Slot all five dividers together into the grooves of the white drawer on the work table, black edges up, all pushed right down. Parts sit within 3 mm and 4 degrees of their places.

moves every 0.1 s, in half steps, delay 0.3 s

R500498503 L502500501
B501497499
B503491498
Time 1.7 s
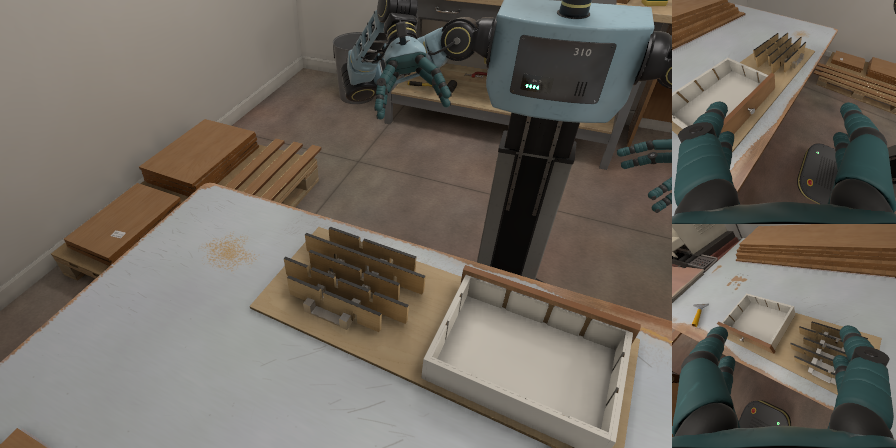C541 R530618470507556417401517502112t519434631i519566631m481566631r481434631e507647560 L639648442414551501499497600112t519566631i519434631m481434631r481566631e724668488

L498498503 B507482497
R493502503 B510472495
B513463493
B516455491
B518448490
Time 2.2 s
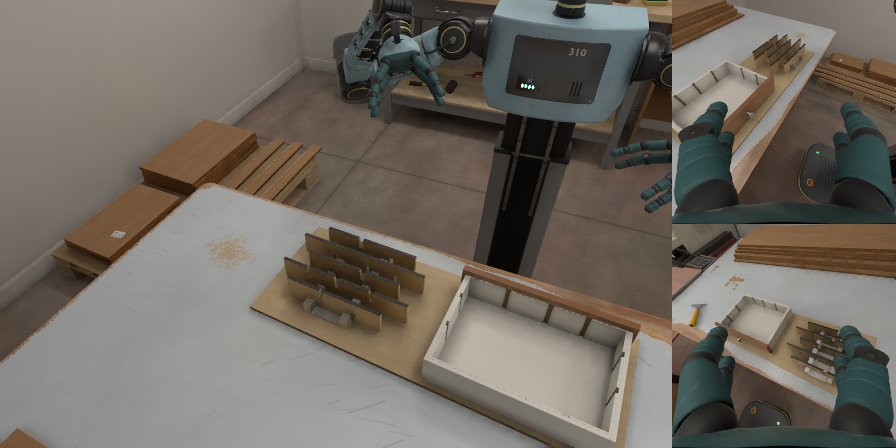C541 R524617471506556417401516503112t519434631i519566631m481566631r481434631e500647561 L631648442414550502500497600112t519566631i519434631m481434631r481566631e716668488

B520443489
B521439488
B522436487
B523435487
B523435487
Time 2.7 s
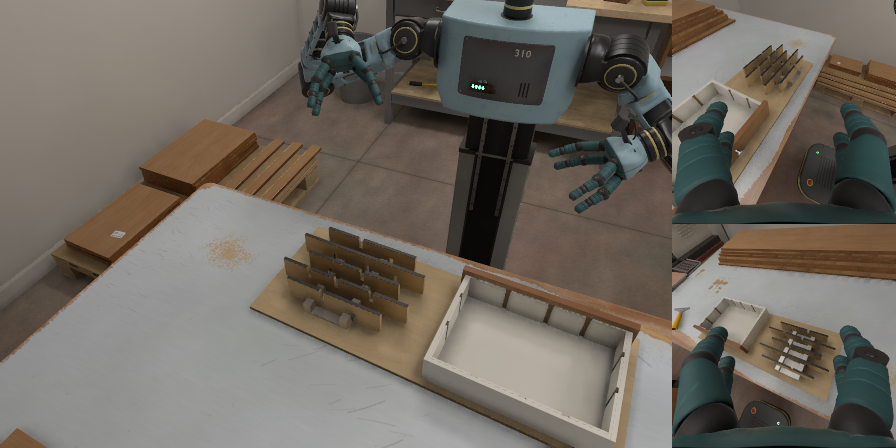C541 R490618478503556417402517507112t519434631i519566631m481566631r481434631e471647568 L597648444414551505504497600112t519566631i519434631m481434631r481566631e684668487

B522437488
B521440489
B519444489
B517450490
B515457491
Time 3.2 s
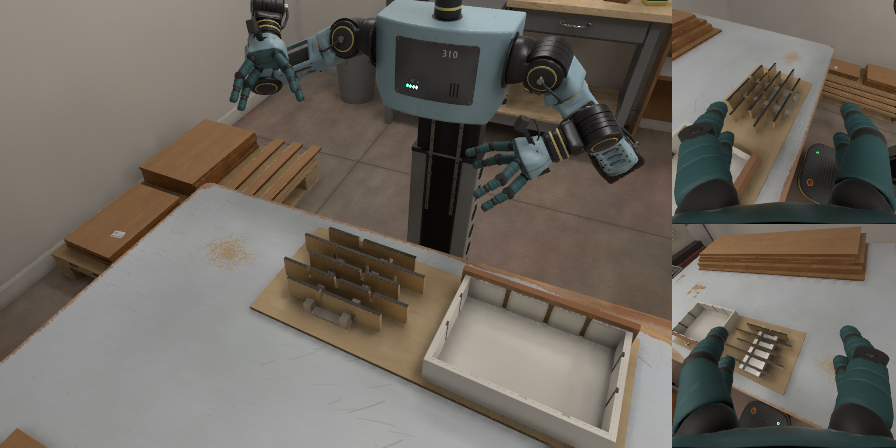C541 R450618487500556417402517512112t519434631i519566631m481566631r481434631e436647578 L555648449414551509509497600112t519566631i519434631m481434631r481566631e645668487

B513465493
B510473495
B507482497
hold
hold
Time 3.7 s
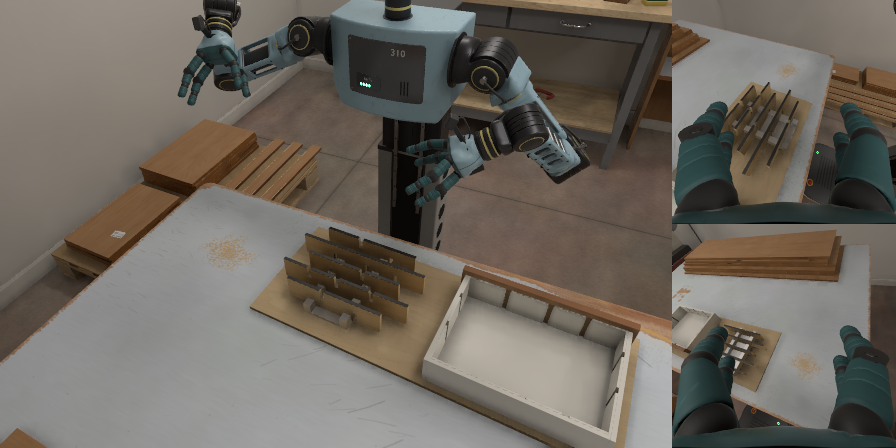C541 R426618494497556417403517514112t519434631i519566631m481566631r481434631e417647584 L530648452415551511512497599112t519566631i519434631m481434631r481566631e623668488

hold
hold
hold
hold
hold
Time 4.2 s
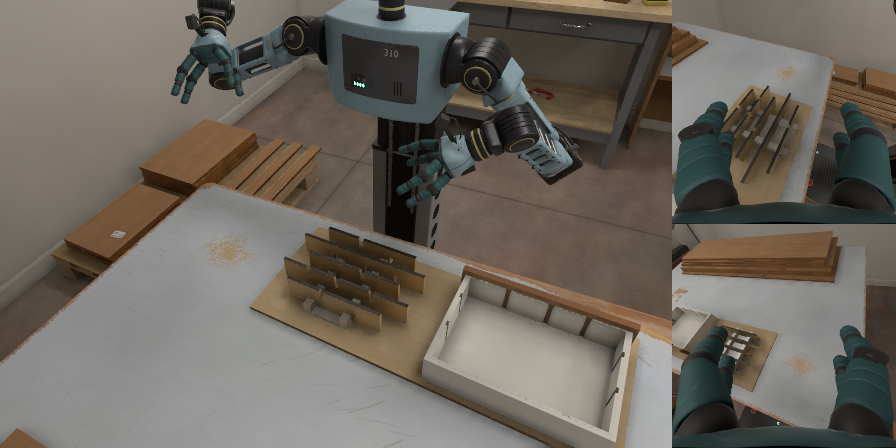C541 R424617494497556417402516515112t519434631i519566631m481566631r481434631e412647586 L528648453414550512512497599112t519566631i519434631m481434631r481566631e618668488

hold
hold
hold
L496498502502502501500
L486498499502506504500
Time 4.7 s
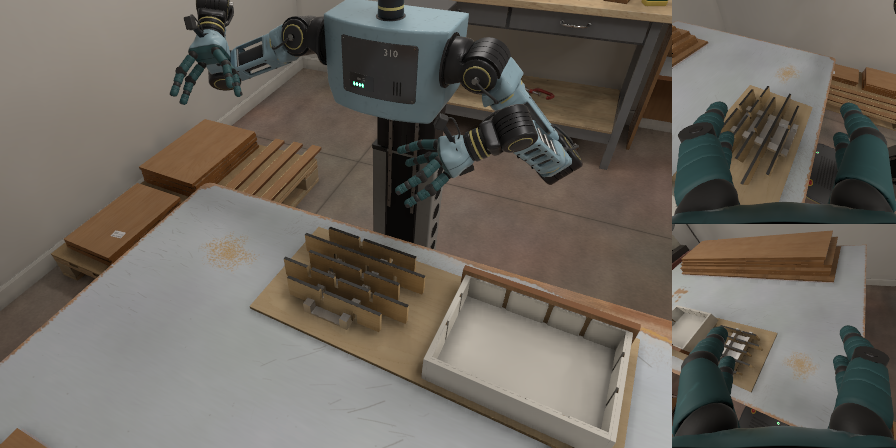C541 R423618494497556417403517515112t519434631i519566631m481566631r481434631e412647586 L527648453415551512512497599112t519566631i519434631m481434631r481566631e618668488

L471496499504510505500e480506473
L457494498504514508500e467508461
L443492501504520508500e456506448
L428492504505524506500e447500437
L416494511505528504500
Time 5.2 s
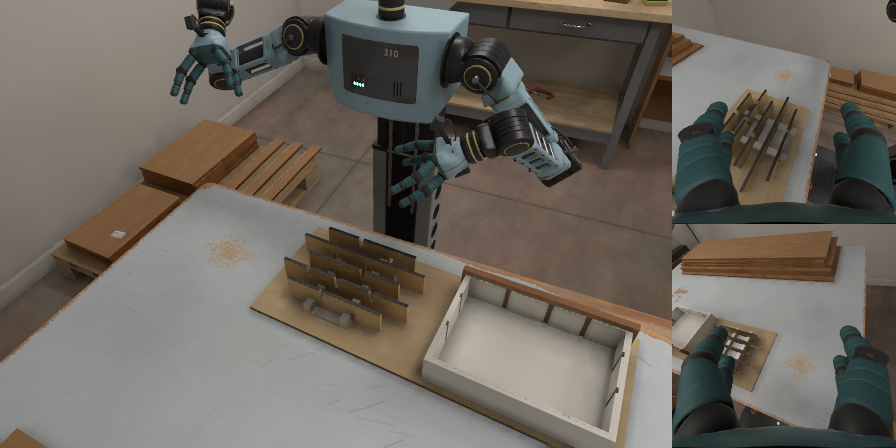C541 R424618494497556417403517515112t519434631i519566631m481566631r481434631e412647586 L523648452414548517517495598112t519566631i519434631m481434631r481566631e615668484

L406498514503532500500
L400504519499534494500e429472414
L399512520495534489500e429456411
L403522521491532481500e430440412
L412532515486530475500e431426418
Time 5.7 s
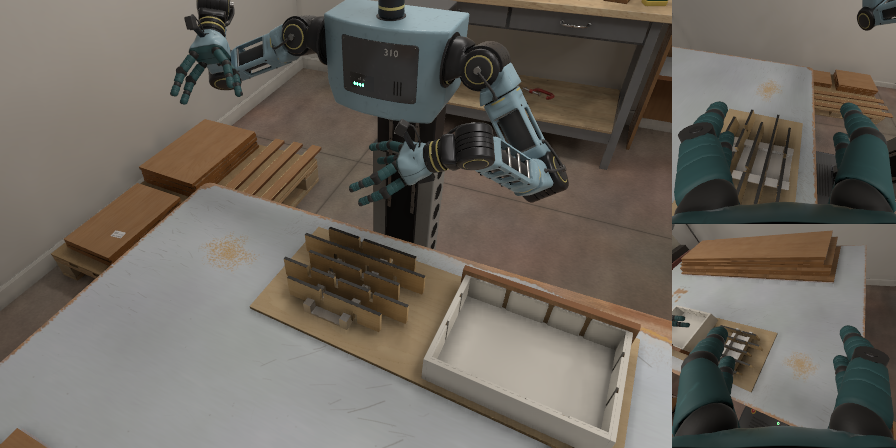C541 R424618494497556417403517515112t519434631i519566631m481566631r481434631e412647586 L504647455420546538539492592112t519566631i519434631m481434631r481566631e601666467

L425542505481524469500e436414424
L442552488474518464500e442406433
L461556469471510462500e449400444
L479554448468504462500e461398455
L495548432465498463500e469400465
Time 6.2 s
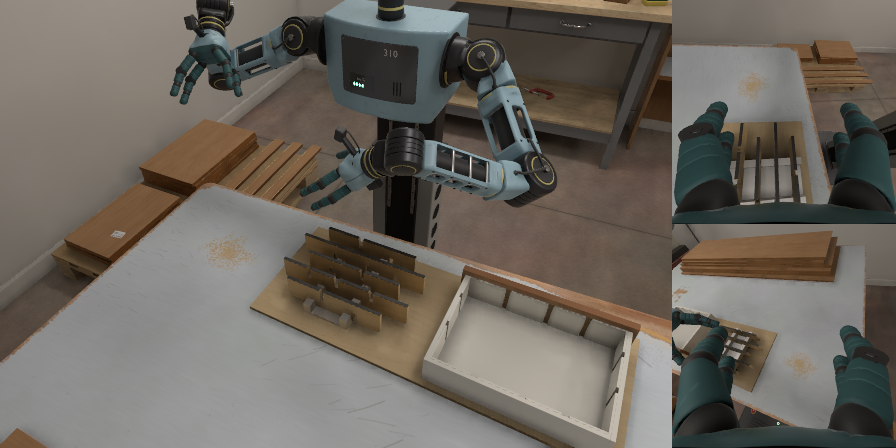C541 R423618494497556417403517515112t519434631i519566631m481566631r481434631e412647586 L486654457439562549556491582112t519566631i519434631m481434631r481566631e588654452

L509538420466494465500e474406474
L519526415468492469500e479414482
L524516419472490474500e485430489
L525508432477490481500e492444494
L522502449482492487500e495458496
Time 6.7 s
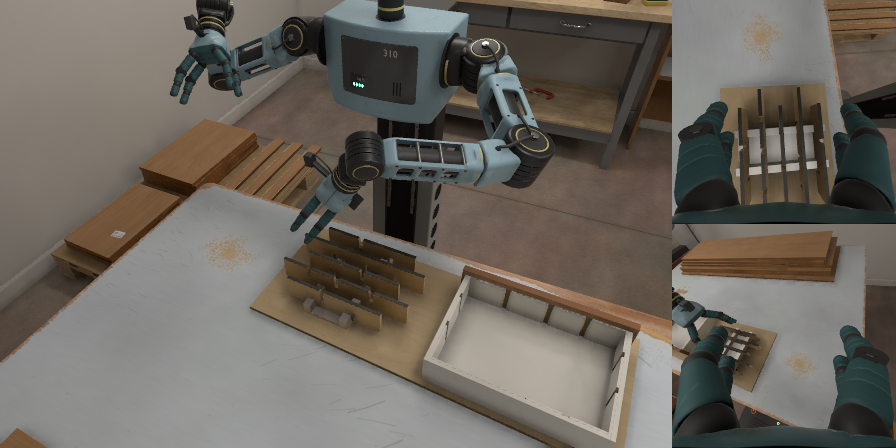C541 R423618494497556417403517515112t519434631i519566631m481566631r481434631e412647586 L483666444461586532556494583112t519566631i519434631m481434631r481566631e579633442

L515500469489496492500e494476498
Le496488499
hold
hold
hold
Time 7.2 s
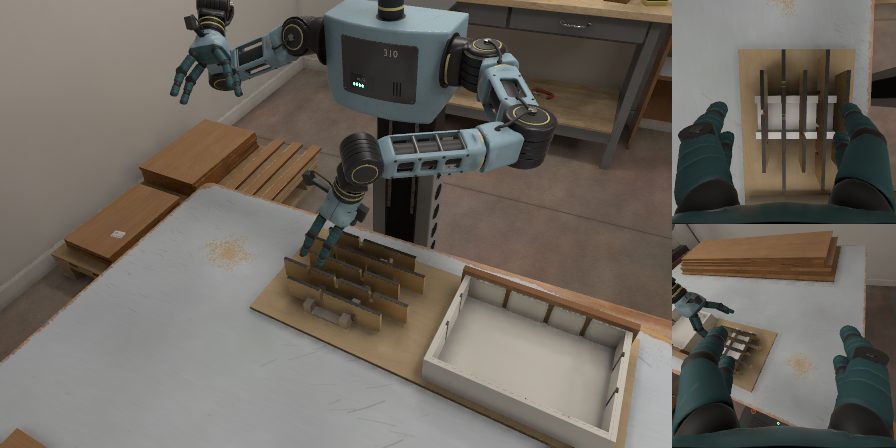C541 R423618494497556417403517515112t519434631i519566631m481566631r481434631e412647586 L487668431471594517551500586112t519566631i519434631m481434631r481566631e577621441

hold
hold
L503498502
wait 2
L507516500500498500500t500498500i500503500m500503500r500497500
L510534500t500488500i500512500m500512500r500488500
L513550499t500488500i500512500m500512500r500488500
L513554499t500489500i500511500m500511500r500489500
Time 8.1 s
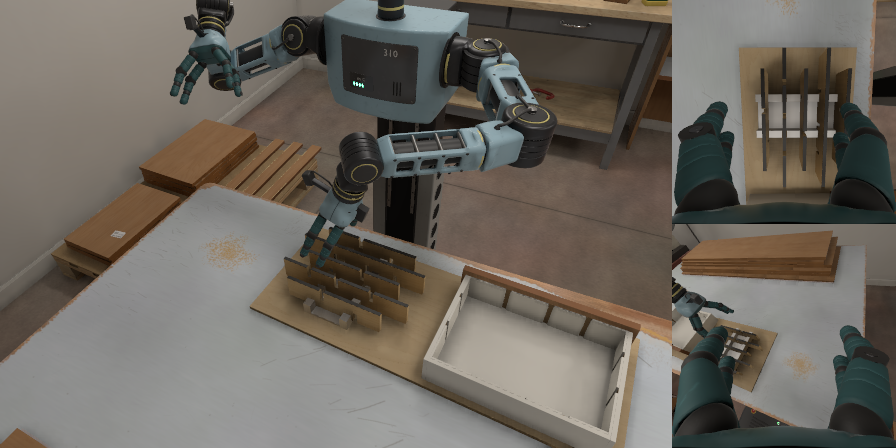C541 R423618494497556417403517515112t519434631i519566631m481566631r481434631e412647586 L487669431471594517551500586112t519566631i519434631m481434631r481566631e578621441

L511556498t500489500i500511500m500511500r500489500
L508558499t500489500i500511500m500511500r500489500
L508558499t500489500i500511500m500511500r500489500
L507556500t500489500i500511500m500511500r500489500
L506554499t500489500i500511500m500511500r500489500
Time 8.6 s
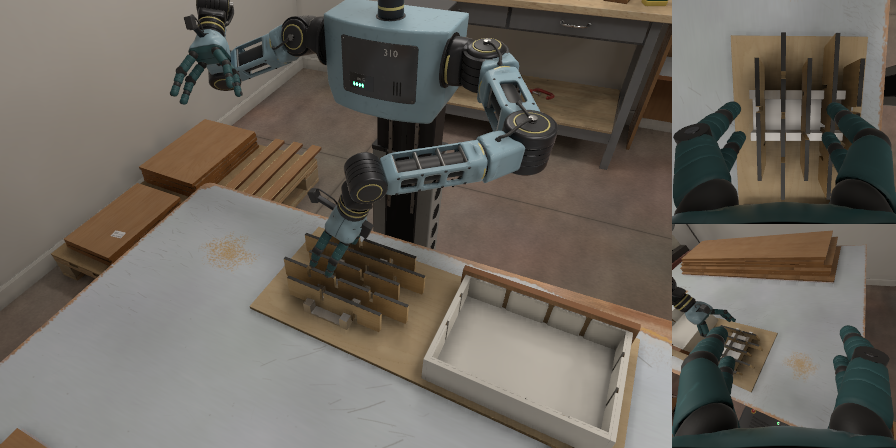C541 R423618494497556417403517515112t519434631i519566631m481566631r481434631e412647586 L489679430471594517550500587084t519550631i519449631m481449631r481551631e579624441

L504550501t500489500i500511500m500511500r500489500
L503534502500498500500t500488500i500511500m500511500r500489500
Lt500488500i500512500m500512500r500488500
L502504501t500488500i500512500m500512500r500488500
Lt500494500i500512500m500512500r500488500
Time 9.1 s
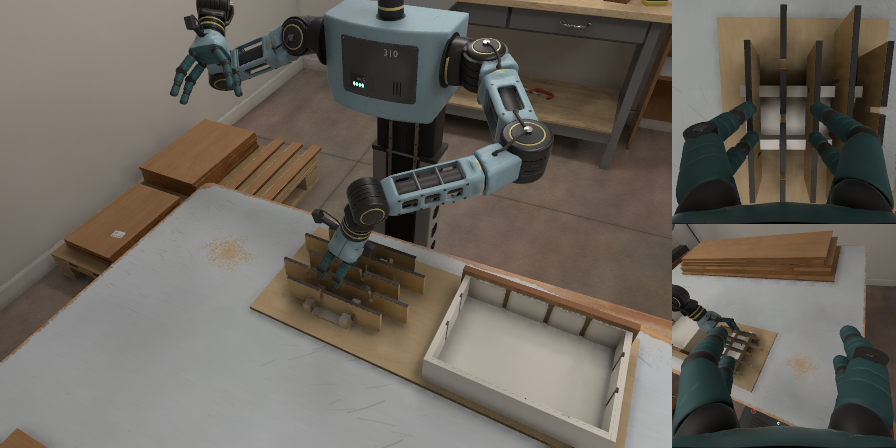C541 R423618494497556417403517515112t519434631i519566631m481566631r481434631e412647586 L490692430471594517550500587052t519533631i519465631m481465631r481535631e579630442

Lt500495500i500506500m500506500r500494500
Lt500498499i500503499m500503499r500497499
L502508501t500490497i500511496m500511496r500489496
L502526501t500494500i500506500m500506500r500494500
L502540501499502502500
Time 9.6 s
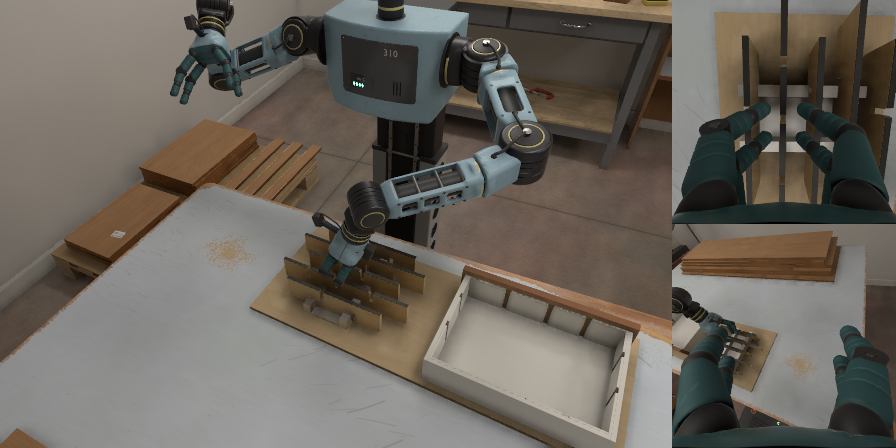C541 R423618494497556417403517515112t519434631i519566631m481566631r481434631e412647586 L490693430471594517549500587025t519520631i519479631m481479631r481521631e579631442

L502540501t500498501i500502501m500502501r500498501
L502532501t500496500i500504500m500504500r500496500
L502518501t500495500i500505500m500505500r500495500
Lt500495500
Lt500498500i500504500m500504500r500496500
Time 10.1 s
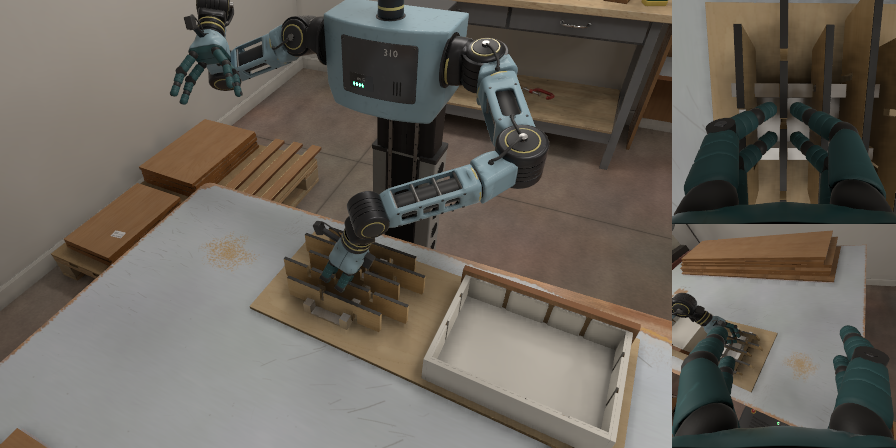C541 R423618494497556417403517515112t519434631i519566631m481566631r481434631e412647586 L490700430471594517550500586010t519512631i519486631m481486631r481514631e578634443

Lt500501500i500499500m500499500r500495500
Lt500496498i500506498m500505498r500495498
Lt500485493i500520490m500520490r500481490
Lt500477487i500533479m500533479r500469479
L502496501t500474484i500537473m500537473r500464473
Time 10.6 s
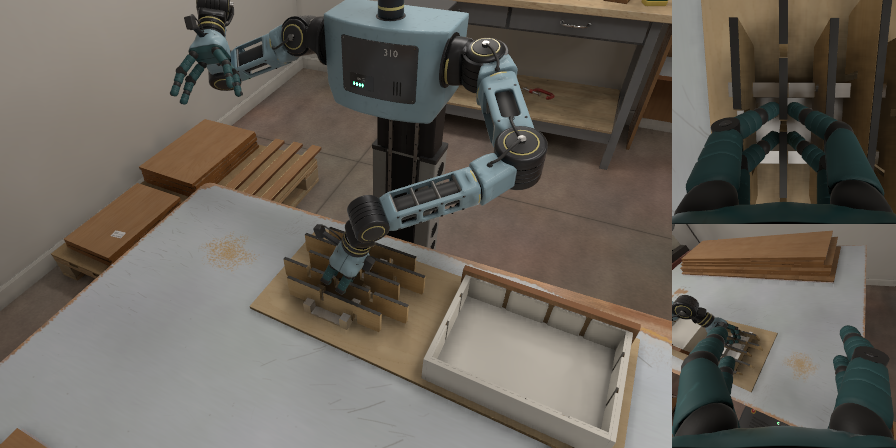C541 R423618494497556417403517515112t519434631i519566631m481566631r481434631e412647586 L490701430471594517550500587006t519510631i519488631m481488631r481510632e578634443

L502488501t500476485i500537473r500465474
L502470501m500536474
L502444501
L507422500500496500500
L517406497500488500500
